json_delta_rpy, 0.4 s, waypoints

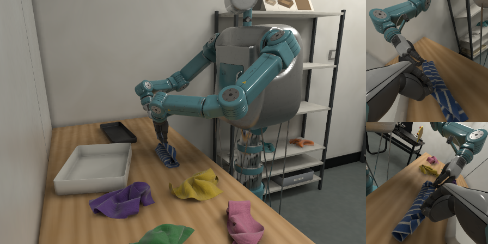R 422 -151 105, -19 0 -98, 15 99 -3, 0, tips 15 47 121, 22 54 125, 4 54 124. L 439 -11 106, -17 0 -99, 0 100 0, 0, tips 15 -45 122, 21 -58 125, 4 -54 123. Base. Camera 800 1097 532, -36 -89 -29, -92 38 -2

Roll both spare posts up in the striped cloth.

{"right": {"position": {"x": 24.0, "y": -3.3, "z": -16.6}, "rotation": {"roll": -0.6, "pitch": 0.9, "yaw": -2.3}, "thumb": {"thumb_x": 2.7, "thumb_y": 15.5, "thumb_z": -7.5}, "index": {"index_x": -1.8, "index_y": -13.9, "index_z": -6.4}, "middle": {"middle_x": 0.4, "middle_y": -6.2, "middle_z": -3.2}}, "left": {"position": {"x": 24.4, "y": -3.0, "z": -16.5}, "rotation": {"roll": 0.8, "pitch": -0.3, "yaw": 5.0}, "thumb": {"thumb_x": 2.6, "thumb_y": -17.6, "thumb_z": -8.2}, "index": {"index_x": -0.6, "index_y": 15.6, "index_z": -6.3}, "middle": {"middle_x": 0.5, "middle_y": 4.5, "middle_z": -2.2}}, "base": {"forward": -0.1, "left": 0.1, "turn_left": 0.0}}
